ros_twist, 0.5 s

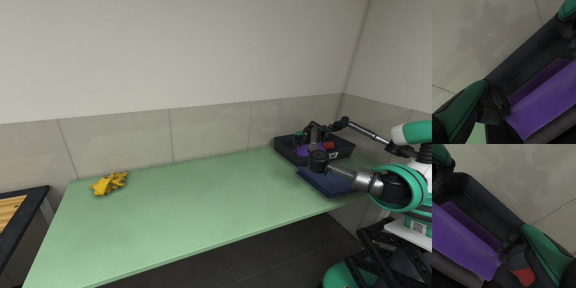R 719 -116 121, 6 1 -100, 100 5 6, 0, tips 12 39 124, 22 51 126, 3 51 125, -12 46 122, -28 49 109. L 726 87 121, 6 0 -100, -99 10 -6, 0, tips 15 -39 125, 21 -53 126, 5 -50 125, -13 -47 122, -28 -49 109. Base. Camera -264 1133 774, 83 -33 -45, -37 -93 1

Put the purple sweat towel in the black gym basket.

right_twist: {linear: {x: 0.060, y: -0.001, z: -0.053}, angular: {x: -0.01, y: 0.06, z: 0.00}}
right_gripper: {position: 0.000}
right_thumb: {thumb_x: 0.000, thumb_y: 0.000, thumb_z: 0.000}
right_index: {index_x: 0.000, index_y: 0.000, index_z: 0.000}
right_middle: {middle_x: 0.000, middle_y: 0.000, middle_z: 0.000}
right_ring: {ring_x: 0.000, ring_y: 0.000, ring_z: 0.000}
right_little: {little_x: 0.000, little_y: 0.000, little_z: 0.000}
left_twist: {linear: {x: 0.058, y: -0.001, z: -0.052}, angular: {x: 0.00, y: 0.02, z: 0.00}}
left_gripper: {position: 0.000}
left_thumb: {thumb_x: 0.000, thumb_y: 0.000, thumb_z: 0.000}
left_index: {index_x: 0.000, index_y: 0.000, index_z: 0.000}
left_middle: {middle_x: 0.000, middle_y: 0.000, middle_z: 0.000}
left_ring: {ring_x: 0.000, ring_y: 0.000, ring_z: 0.000}
left_little: {little_x: 0.000, little_y: 0.000, little_z: 0.000}
cmd_vel: {linear: {x: 0.000, y: 0.000}, angular: {z: 0.000}}
